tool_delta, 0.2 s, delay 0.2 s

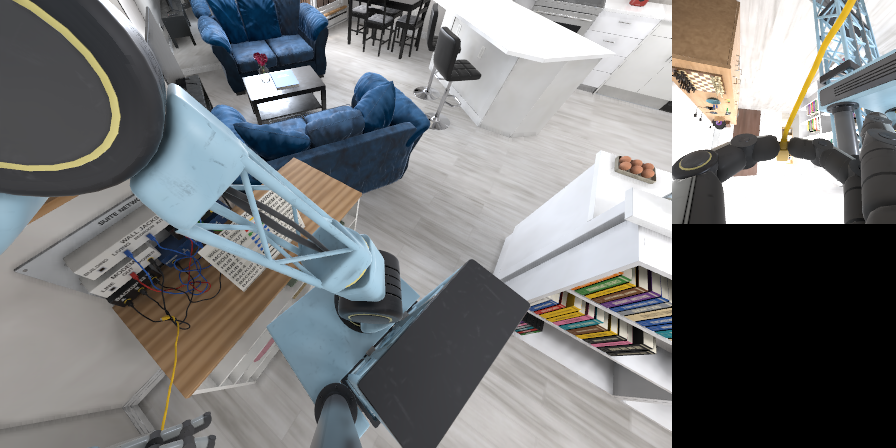R -247 484 -178, 77 60 -23, 32 -4 95, 8, tips 0 -17 157, 30 103 174, 0 14 160, -30 95 176. Base. Camera 1809, 0 84 54, 100 0 0

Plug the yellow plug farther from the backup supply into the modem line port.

R495500491499499499492t500516490i500506496m500476484r500500500 B500500500
